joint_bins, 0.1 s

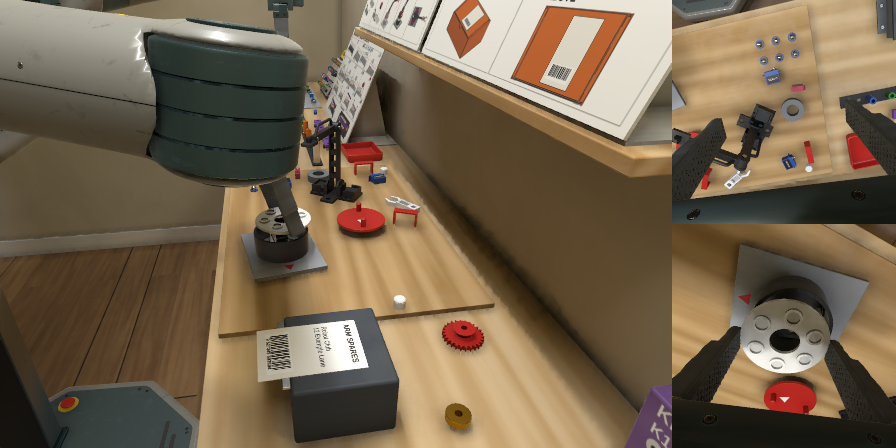R joints 83 22 -95 124 -116 86 -96, 506 -7 87, 27 9 -96, -34 94 -1, 90. L joints 99 57 -83 117 101 -101 61, 516 312 261, 0 0 -100, 0 100 0, 128. Torso joints 692. Camera 522 -689 433, 9 88 -47, 99 -10 0

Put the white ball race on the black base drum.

128 128 128 128 128 128 128 163 128 128 128 128 128 128 128 255 128
